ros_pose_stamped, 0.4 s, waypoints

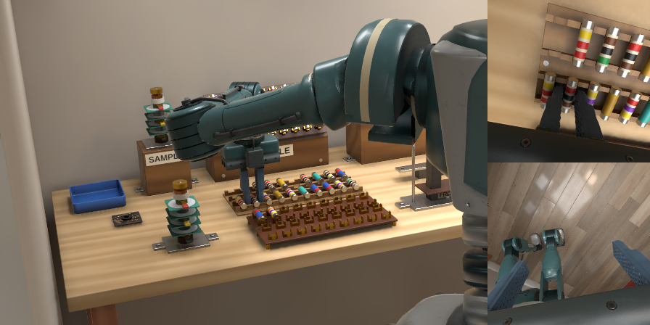R 306 -294 289, 0 0 -100, 0 -100 0, 110. L 303 597 25, 0 -1 -100, 71 -71 1, 17. Base. Camera -1017 -179 648, 81 48 -34, 49 -87 -7
right_pose: {position: {x: 0.3060, y: -0.2944, z: 0.2886}, orientation: {x: -1.000, y: 0.000, z: 0.000, w: 0.000}}
right_gripper: {position: 0.1100}
left_pose: {position: {x: 0.3026, y: 0.5968, z: 0.0250}, orientation: {x: 0.924, y: 0.383, z: 0.000, w: 0.007}}
left_gripper: {position: 0.0169}
base: {forward: 0.0000, left: 0.0000, turn_left: 0.000}

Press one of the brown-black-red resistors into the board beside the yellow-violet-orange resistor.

left_pose: {position: {x: 0.3026, y: 0.5968, z: 0.0190}, orientation: {x: 0.925, y: 0.379, z: -0.001, w: 0.005}}
left_gripper: {position: 0.0000}
base: {forward: -0.0003, left: -0.0002, turn_left: 0.000}
